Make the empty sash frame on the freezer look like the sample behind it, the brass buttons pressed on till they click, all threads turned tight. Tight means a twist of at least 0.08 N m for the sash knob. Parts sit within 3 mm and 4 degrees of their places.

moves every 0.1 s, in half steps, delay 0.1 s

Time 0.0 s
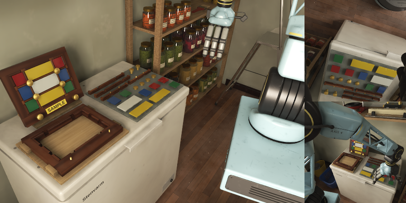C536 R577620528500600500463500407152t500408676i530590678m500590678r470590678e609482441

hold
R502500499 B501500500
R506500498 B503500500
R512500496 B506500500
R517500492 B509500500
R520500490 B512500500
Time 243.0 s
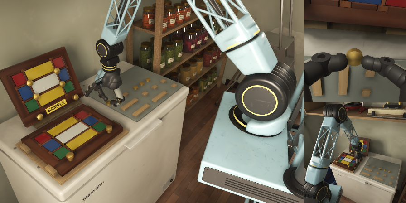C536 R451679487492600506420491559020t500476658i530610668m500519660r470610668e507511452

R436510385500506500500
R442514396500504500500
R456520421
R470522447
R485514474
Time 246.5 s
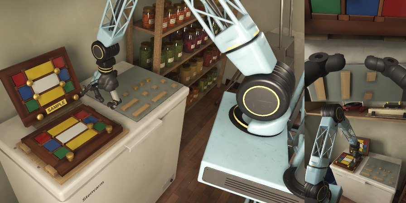C536 R457678498493600506421491561028t500473657i530623658m500525660r470623658e510511456

R566494621499500498500
R565496624499500498500
R567500622
R567502622i500501500
R567502622499500498500
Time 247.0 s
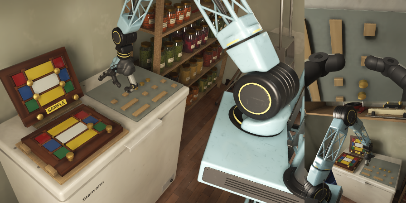C536 R474677529494600504421493561028t500473657i530625657m500525660r470625657e522514475

R567504622
R567508622
R567512622500502497500
R567516622
R563522618
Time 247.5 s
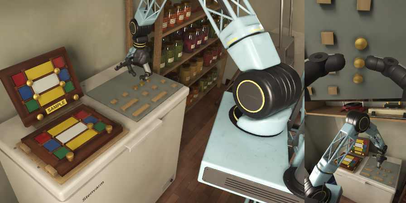C536 R492680563496600503421495561029t500473657i530625657m500525660r470625657e533524492

R562530609
R549536588
R530540557
R514532529
R504516509
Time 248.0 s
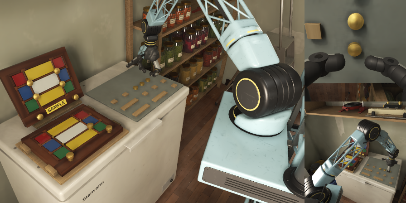C536 R501688579496600503421495561029t500473657i530625657m500525660r470625657e539536504

hold
R500500497500500500500
hold
R500500500
R500500500
R499510498500498500500
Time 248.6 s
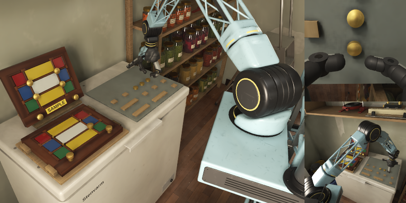C536 R501689579496600503421495561029t500473657i530625657m500525660r470625657e539536504

R499520498
R499530498
R500532500
R500528500
R500520500
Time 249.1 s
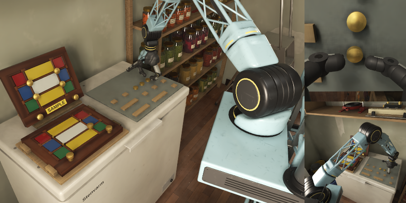C536 R501695579496600503421495561029t500473657i530625657m500525660r470625657e538541507

R500508500
R500502500
hold
hold
R500500500501500502500t500503501m500496500
Rt500505501m500495500
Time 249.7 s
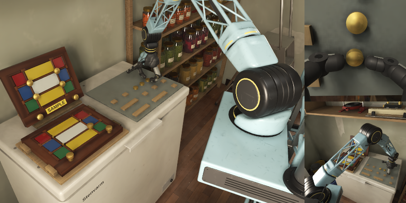C536 R501697579496600503421495560027t500473658i530625657m500524660r470625657e538542507

Rm500495500
Rt500504500m500495500
R502498499501500502500t500499499m500498499
Rt500501498i500498502m500494497r500497502
R502496499501500502500i500495504m500495497r500495505
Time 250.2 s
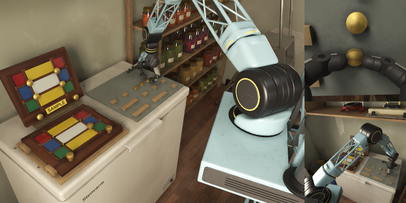C536 R501696579495600504421493561020t500476658i530625657m500519660r470624658e539541507

R499494498t500504498i500494505m500494497r500493506
R499488498i500494505r500492506
R499484498t500505498i500492506m500493497r500492506
R494474492t500506498i500492506m500492497r500492506
R487464480i500492506m500491496r500492505
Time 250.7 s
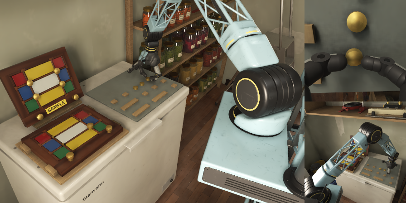C536 R501692578495600504421493560020t500476658i530613667m500519660r470612667e539538506

R471456452t500507497i500492505m500490495r500492505
R456456425i500493504m500489495r500493504
R441462402i500494503r500492505
R437470392500500500500i500493504r500492504
R433478388i500493504
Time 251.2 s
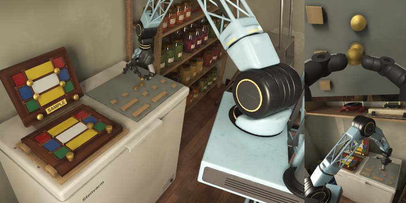C536 R490683560494600505421492560020t500476658i530603672m500519661r470601674e532525493

R432482386
R432486386i500496502r500497501
R432488386498500501500
R433490385
R432490386
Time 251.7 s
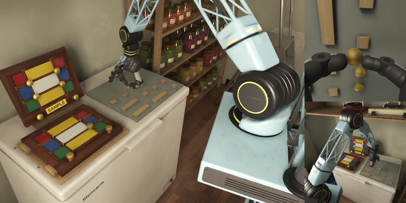C536 R471680528493600505421492561020t500476658i530597676m500519661r470595676e521517477

R431492384500500500500
R431494384
R433496385
R432496386
R432498386500500500500
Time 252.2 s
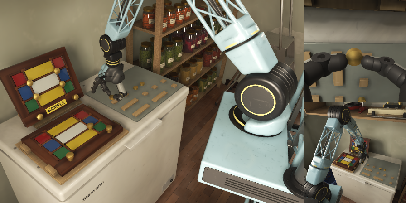C536 R456679502493600505421491561020t500476658i530597676m500519661r470595676e509513458

R432498386501500502500
R433498385
R433500385
R432502386
R432504386
